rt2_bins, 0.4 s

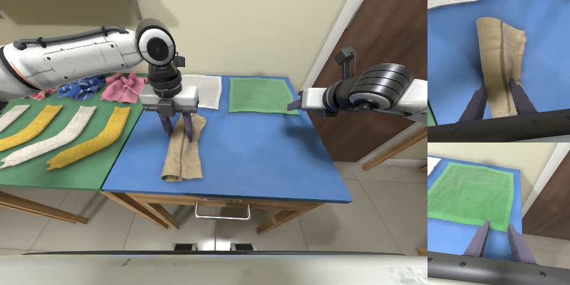R 563 -296 852, 70 -3 -71, -4 -100 0, 41. L 448 105 825, 0 0 -100, -6 -100 0, 46. Base. Head 0 52. Camera 146 0 1177, 62 0 -78, 0 -100 0

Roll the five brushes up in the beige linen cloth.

0 128 128 128 128 128 128 173 128 132 129 128 128 128 182 128 128 128 128 128
